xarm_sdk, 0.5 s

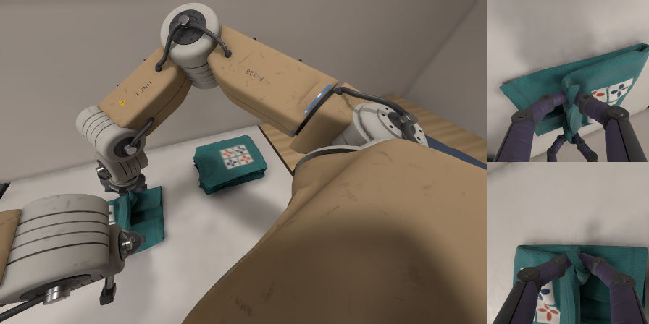R 518 -60 56, 54 16 -83, -50 -73 -46, 1, tips 0 1 145, 0 19 145. L 381 20 50, 51 1 -86, 53 78 33, 1, tips 0 10 146, 0 -7 145. Base. Head -54 49. Camera 74 -64 496, 38 -53 -76, -81 -58 0
right.set_servo_cartesian([518.2, -59.6, 56.2, -150.7, -18.1, -44.1])
right.set_gripper_position(8)
right.move_thumb(0.0, 1.0, 144.7)
right.move_index(0.0, 18.8, 144.9)
left.set_servo_cartesian([381.3, 19.5, 50.1, 159.3, 22.8, 137.3])
left.set_gripper_position(4)
left.move_thumb(0.0, 9.8, 145.7)
left.move_index(0.0, -7.3, 145.3)
base.move(0.0, 0.0, 0.0)
head.move(-54.4, 49.4)

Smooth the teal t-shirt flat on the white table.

right.set_servo_cartesian([532.3, -39.6, 77.7, -149.2, -18.2, -44.6])
right.set_gripper_position(0)
right.move_thumb(0.0, 11.0, 139.3)
right.move_index(0.0, 5.3, 140.8)
left.set_servo_cartesian([395.3, 40.1, 72.3, 160.9, 23.0, 138.0])
left.set_gripper_position(0)
left.move_thumb(0.0, -1.8, 140.3)
left.move_index(0.0, 8.7, 137.6)
base.move(-0.1, -0.1, 0.0)
